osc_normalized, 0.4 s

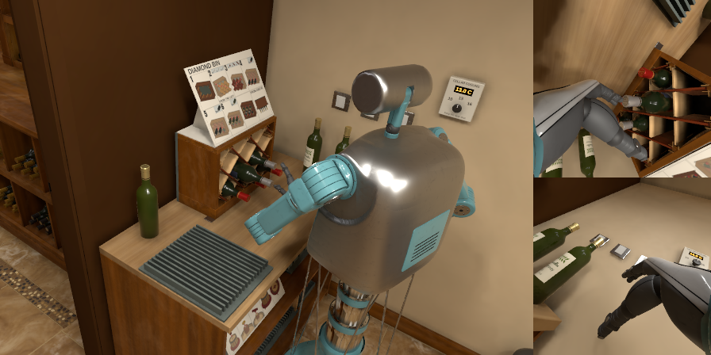R 307 -461 121, 69 -63 -35, 30 -20 93, 96, tips 15 -11 123, 21 105 125, 4 105 125. L 450 3 227, 99 -4 17, -17 2 99, 96, tips 15 11 123, 21 -100 126, 4 -105 125. Base. Camera -536 944 1053, 64 -56 -52, -61 -78 10

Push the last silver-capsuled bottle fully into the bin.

[0.000, 0.000, 0.000, 0.000, 0.000, 0.000, -1.00, 0.000, 0.000, 0.000, 0.000, 0.000, 0.000, 0.000, 0.000, 0.000, 0.265, 0.094, -0.001, 0.000, 0.000, 0.000, -1.00, 0.000, 0.000, 0.000, 0.000, 0.000, 0.000, 0.000, 0.000, 0.000, 0.000, 0.000, 0.000]
